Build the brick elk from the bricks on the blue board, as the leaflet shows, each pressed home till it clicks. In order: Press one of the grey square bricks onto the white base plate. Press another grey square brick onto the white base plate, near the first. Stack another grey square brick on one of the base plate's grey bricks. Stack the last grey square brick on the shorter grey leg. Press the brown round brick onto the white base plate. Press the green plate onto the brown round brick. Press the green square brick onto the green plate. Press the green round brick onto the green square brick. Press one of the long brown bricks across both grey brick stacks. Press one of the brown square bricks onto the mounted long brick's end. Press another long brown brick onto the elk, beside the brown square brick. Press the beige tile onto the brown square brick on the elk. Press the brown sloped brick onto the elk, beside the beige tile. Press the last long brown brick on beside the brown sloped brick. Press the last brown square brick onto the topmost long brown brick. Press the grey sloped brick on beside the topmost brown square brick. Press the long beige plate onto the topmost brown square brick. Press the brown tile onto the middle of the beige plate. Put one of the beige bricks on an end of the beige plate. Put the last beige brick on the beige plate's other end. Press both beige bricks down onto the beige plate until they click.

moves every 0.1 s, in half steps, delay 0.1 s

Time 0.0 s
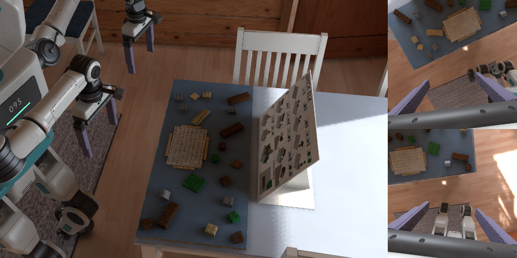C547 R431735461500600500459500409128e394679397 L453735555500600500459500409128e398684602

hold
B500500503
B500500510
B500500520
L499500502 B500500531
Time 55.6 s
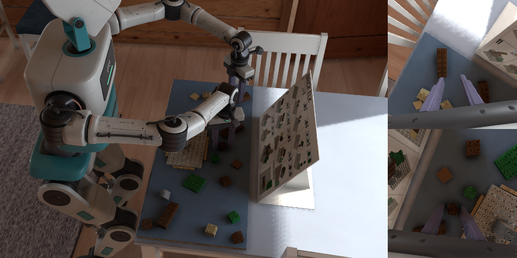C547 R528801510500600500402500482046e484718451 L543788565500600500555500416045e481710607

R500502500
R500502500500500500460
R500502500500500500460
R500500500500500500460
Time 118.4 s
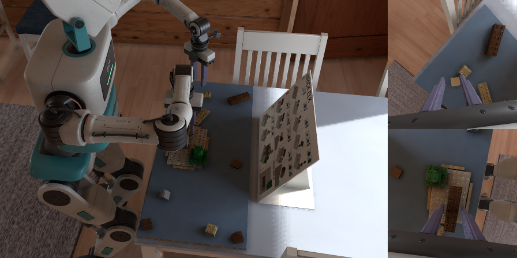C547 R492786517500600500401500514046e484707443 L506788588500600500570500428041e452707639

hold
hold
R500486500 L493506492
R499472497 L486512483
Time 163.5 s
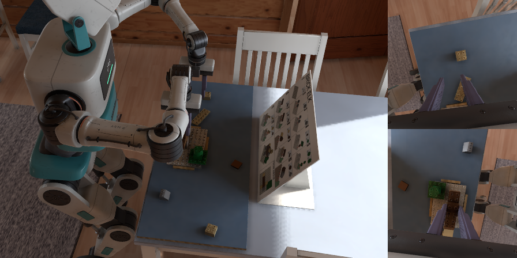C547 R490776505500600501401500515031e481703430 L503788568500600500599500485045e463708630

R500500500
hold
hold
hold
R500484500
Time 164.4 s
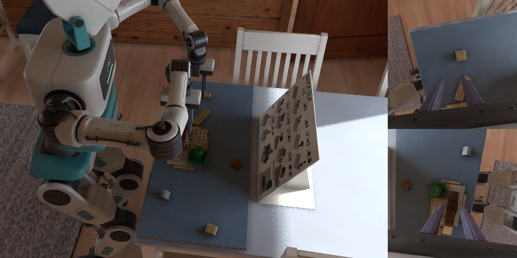C547 R490770504500600500401500512046e481700430 L503788568500600500599500485045e463708630

R491488470500472500500
R490498465500468500500
R489502462500466500500
R487508461500464500500
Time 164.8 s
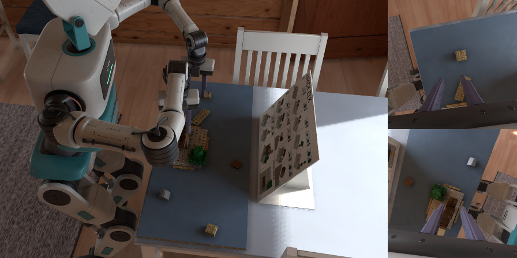C547 R488767497500600500400500491046e479699423 L503788568500600500599500485045e463708630

R487512461499464502500
R488516459499464502500
R490518460500464500500
R490520460500464500500
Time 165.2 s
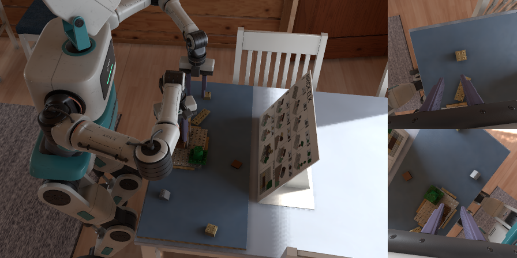C547 R485770488500600500407500464046e475701415 L503788568500600500599500485045e463708630

R488520459500466500500e476506464
R488522459500466500500
R488524459499464502500
R489526462499464502500
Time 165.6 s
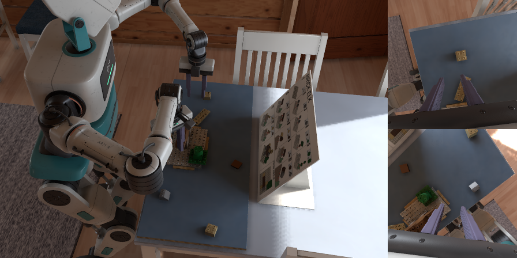C547 R482775478500600501422500438046e468705404 L503788568500600500599500485045e463709630

R489526462498464499500
R488526459498464499500
R488526459500464500500
R490526460500464500500
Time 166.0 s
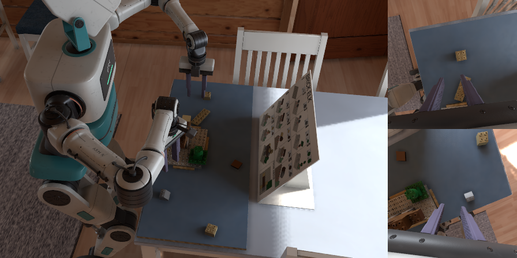C547 R480781470500600500442500419046e462708397 L503788568500600500599500485045e463709630

R490526460500464500500
R489526462500466500500
R487526461500466500500
R490528465497468501500
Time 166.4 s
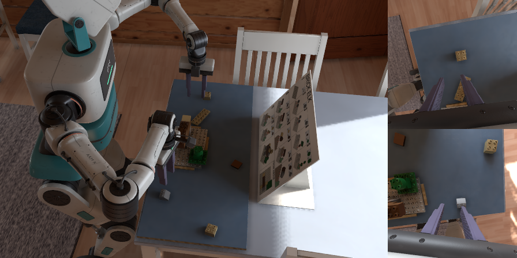C547 R478786462500600501462501407046e456710392 L503788568500600500599500485045e463709630

R491528470497474501500
R495530479500482500500
R496532486500488500500
R498524495500494500500
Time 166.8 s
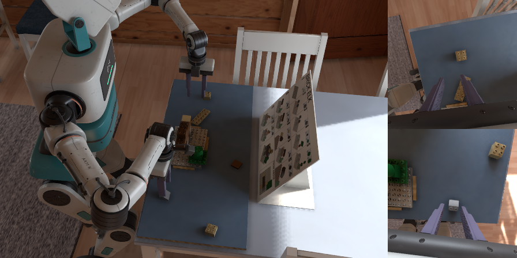C547 R476793456500600500479500402046e450713387 L503788568500600500599500485045e463709630

R499516497
R500508500
hold
hold
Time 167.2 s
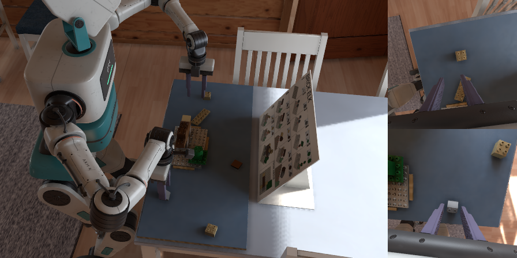C547 R476796456500600500481500402046e450714387 L503788568500600500599500485045e463709630

hold
R500502500
R498506499500498500500
R498510499e502496501
R498510499
R500510500
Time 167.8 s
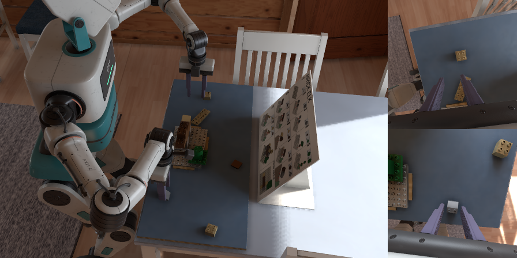C547 R476797456499600500482500402046e450714387 L503788568500600500599500485045e463708630

R500512500
R500512500
R500510500
R500510500
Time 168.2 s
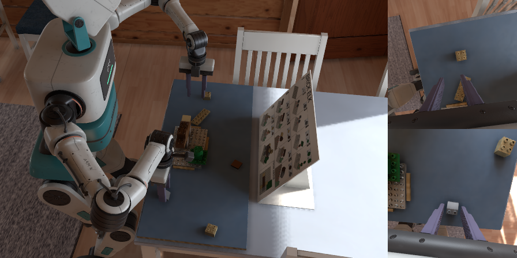C547 R476800456499600500482500402046e450715387 L503788568500600500599500485045e463708630

R500510500
R500508500
R500506500
hold
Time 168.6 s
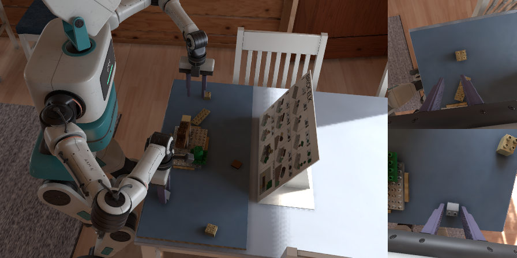C547 R476802456500600500482500402046e451716388 L503788568500600500599500485045e463708630

hold
R500500500500500500460
R500500500500500500460
R500500500500500500460
hold
R500500500500500500465
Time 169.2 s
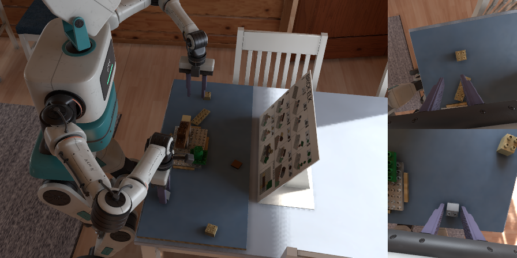C547 R476802456500600500482500402036e451716388 L503788568500600500599500485045e463708630

hold
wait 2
R500484500
R501470503500502500500
R504462509500510500500
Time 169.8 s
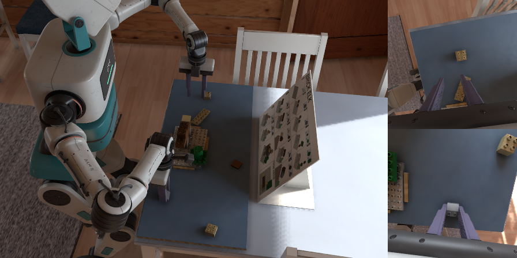C547 R476801456500600500482500402031e450715388 L503788568500600500599500485045e463708630

R507462517500518500500
R507466524500526500500
R509472530500532500500
R511474531500534500500
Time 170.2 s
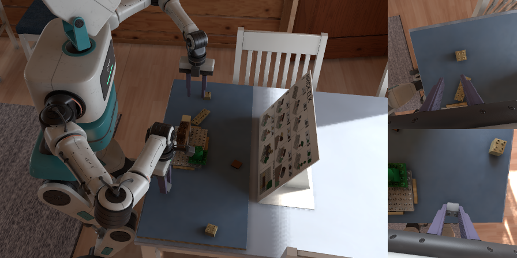C547 R477792460500600500466500406031e455713390 L503788568500600500599500485045e463708630

R512474532500536500500
R510474533500536500500
R510474533500536500500e530484525
R512474532500536500500
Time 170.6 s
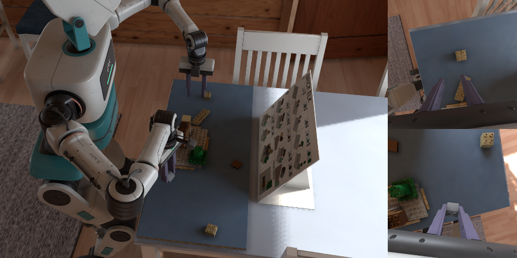C547 R479786467500600500442500418031e461710396 L503788568500600500599500485045e463709630

R511474533503536499500
R510474533503536499500
R511474531500536500500
R511474533500536500500
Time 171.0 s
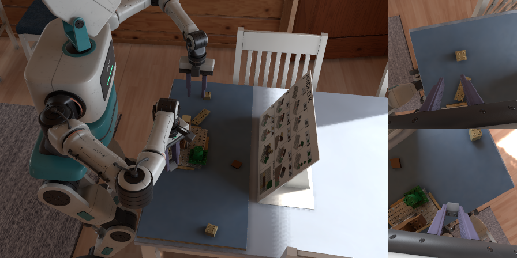C547 R482780474500600500422500437031e466708402 L503788568500600500599500485045e463709630

R511476533500536500500
R510474533500536500500
R510474533500536500500
R510476533500536500500
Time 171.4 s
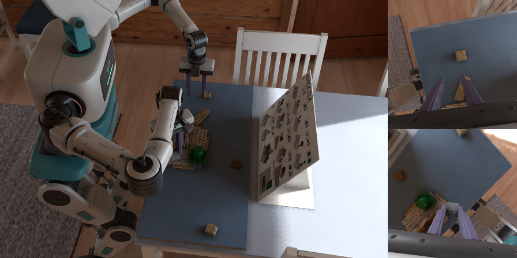C547 R484775481500600500409500458031e470706407 L503788568500600500599500485045e463709630

R512476532500536500500
R512476532501534498500
R511480531501534498500
R509484530500534500500e514484528
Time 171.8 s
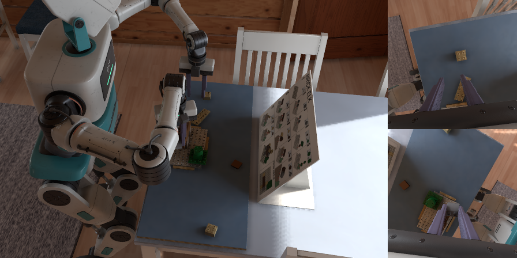C547 R486770488500600500401500484031e474703414 L503788568500600500599500485045e463709630

R509486530500534500500e513482530
R509494525500528500500
R506506519502520501500
R503520511503514499500
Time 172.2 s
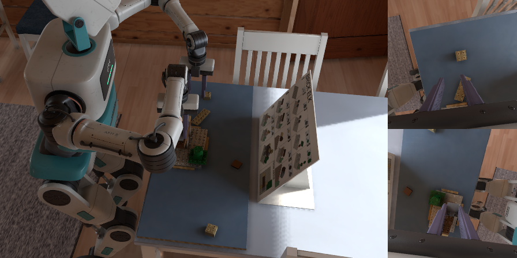C547 R488767494500600499400500508031e477700420 L503788568500600500599500485045e463709630

R502530505501508498500
R503526504
R501516503
R500508500
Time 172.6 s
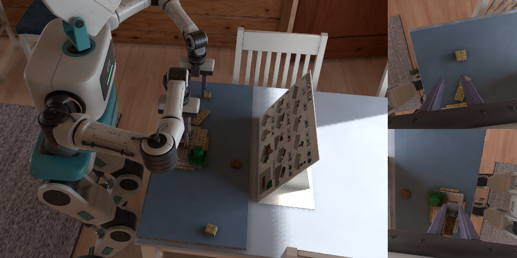C547 R489772496501600500401501515031e478702421 L503788568500600500599500485045e463709630

hold
R500500500499500502500
hold
R500500500500500500500
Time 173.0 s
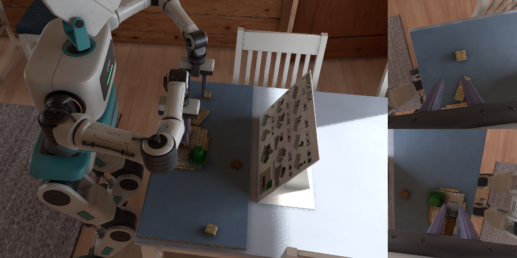C547 R489773496500600500401500515031e478703422 L503788568500600500599500485045e463708630

hold
hold
hold
R501502503
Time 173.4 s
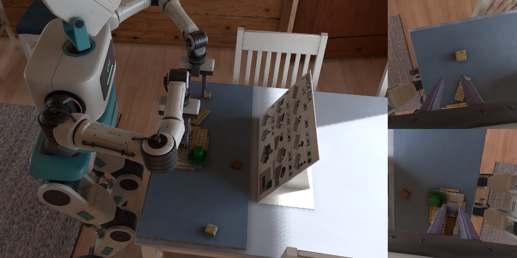C547 R489773496500600500401500515031e478703421 L503788568500600500599500485045e463708630

R502506505
R502508505
R501506503
R500504500
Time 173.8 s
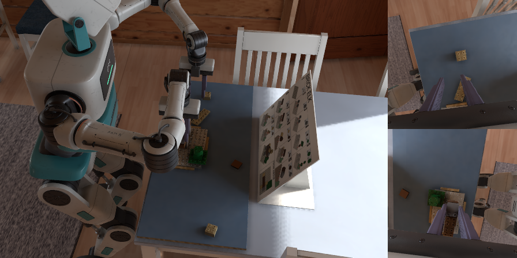C547 R489775497500600500401500515031e479704422 L503788568500600500599500485045e463709630

hold
R500502500
hold
R500502500
R500502500
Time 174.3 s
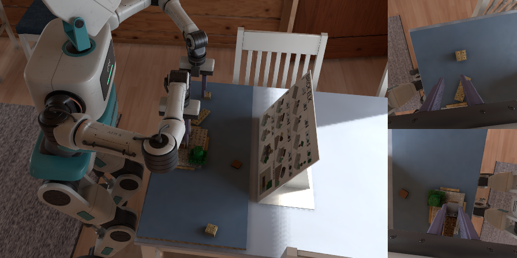C547 R489775497500600500401500515031e479704422 L503788568500600500599500485045e463708630

R500504500
hold
R500502500
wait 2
R501504503
R500508504
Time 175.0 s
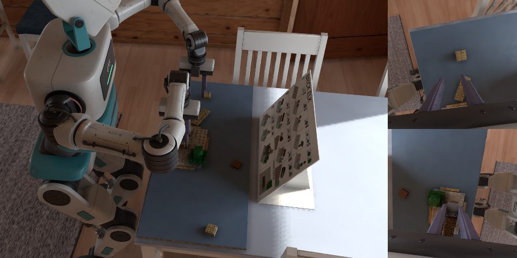C547 R489776497500600500401500515031e479704422 L503788568500600500599500485045e463708630

R502510505503500499500
R501512507
R501514510
R502512513
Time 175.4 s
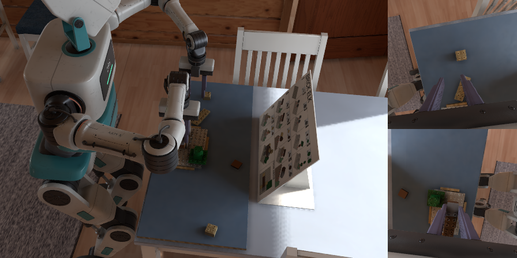C547 R489776497501600500401500515031e479705423 L503788567500600500599500485045e463708630

R502514513
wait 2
R500508504
R500502500502500501515
R498500499
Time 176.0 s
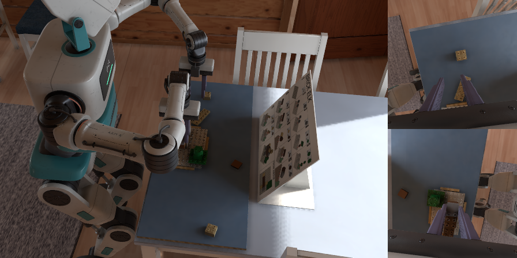C547 R489776497500600500401500515031e479705423 L503788568500600500599500485045e463709630

hold
hold
hold
hold
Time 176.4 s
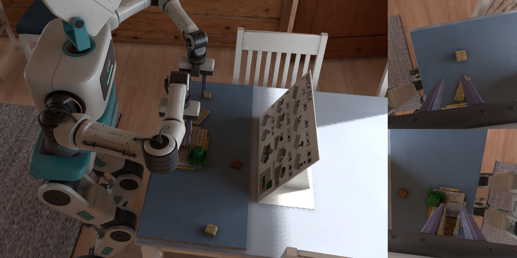C547 R489776497500600500401500515046e479705422 L503788568500600500599500485045e463709630

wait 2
R501486498 L501502498500494500500
R504470497498500499500 L501502494500488500500
R507460495498494499500 L503504490500482500500
R513460489500488500500 L505504487500474500540
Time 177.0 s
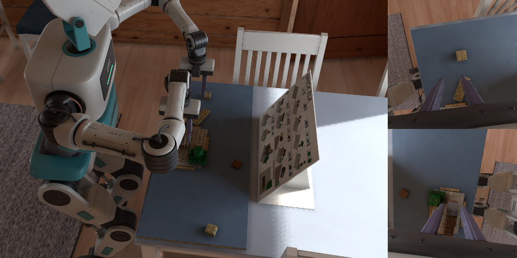C547 R489773496500600500401500515046e479703422 L504788567500600500599500489045e464709630

R525474479500482500500 L506506485500468500540
R534490471500474500500 L507506483500466500540
R542504464500468500500 L507506483501464498540
R544510460500464500500 L505506482501464498540e517498486
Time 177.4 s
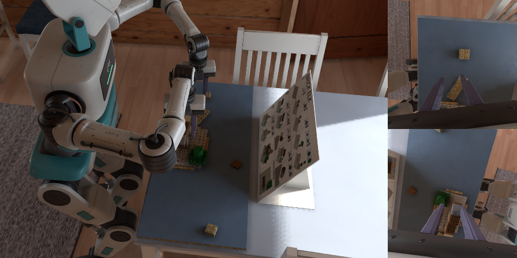C547 R494767492500600500400500501046e477701419 L505789564500600500599500512051e466710627

R545514459500464500500 L505506482500464500535e514498487
R547518460500464500500 L505506482500464500500e514500487
R547522460498464499500 L505506482500464500500
R546522461498464499500 L507506483500464500500
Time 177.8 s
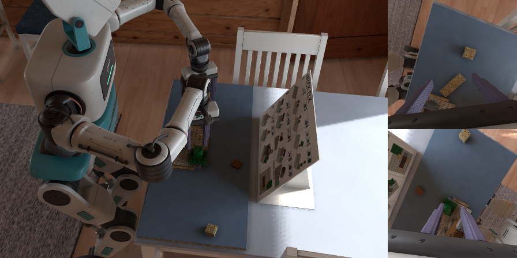C547 R505771482499600500404500471046e475705413 L506791560500600501591500542107e470710623

R546522461500462500500 L507506483498464499500
R547522460501462498500 L507506483498464499500
R547520460501464498500 L505506482500466500500
R547520460498464499500 L505508482500466500500
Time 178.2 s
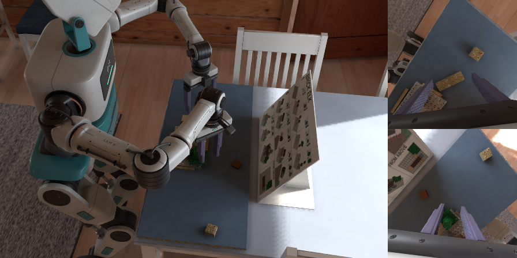C547 R514775475500600500414500449046e474707412 L507792556500600500578500563107e472711621

R546522461498464499500 L506510485500470500500
R545522463500464500500 L504512488500474500500
R542522464500468500500 L502520492500482500500
R534524471499472497500 L501526494500490500500
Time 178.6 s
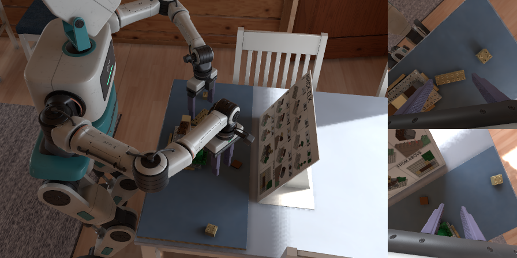C547 R524780466499600500431500427046e473709411 L508794553500600500561500579107e474712618

R524528481499480497500 L501522498500494500500
R516530488500488500500 L500516500
R507524495500494500500
R503516499
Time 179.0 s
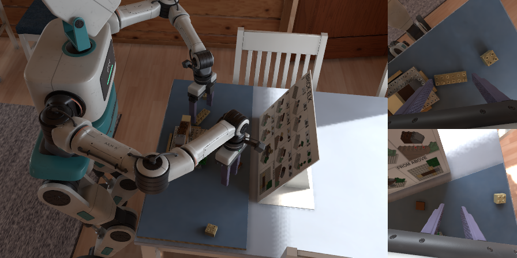C547 R530786461499600500444500417046e474713412 L508799552499600500557500582107e475715617

hold
R500502500
hold
hold
L502502501
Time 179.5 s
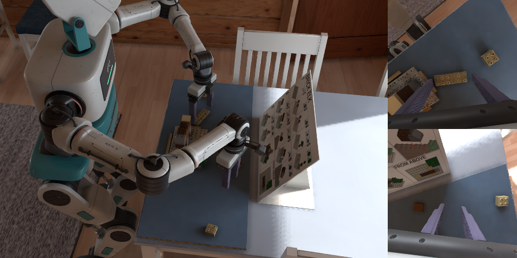C547 R530788461500600500444500417046e474713412 L509799552500600500557500582107e475715617

L503508499
L501512498
L500510500
L502506501
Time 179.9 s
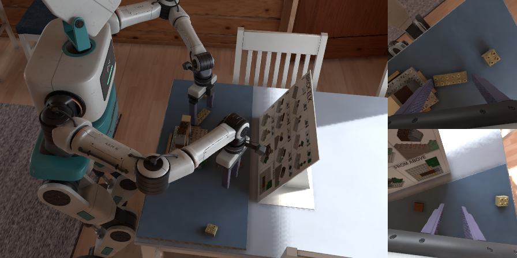C547 R530788461500600500444500417046e474713412 L509801552500600500557500582107e475715617

L501504503
L503502504
L505500507
L507500508
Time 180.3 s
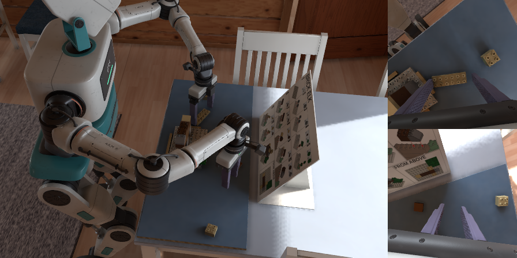C547 R530788461500600500444500417046e474713412 L509801553500600500557500582107e475716617

L506500510
L506500510
L507500508
L507500508
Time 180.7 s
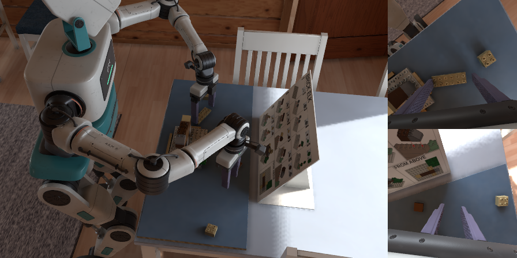C547 R530788461500600500444500417046e474713412 L511801555500600500557500582107e474716618

L505500507
hold
hold
hold
L497500496
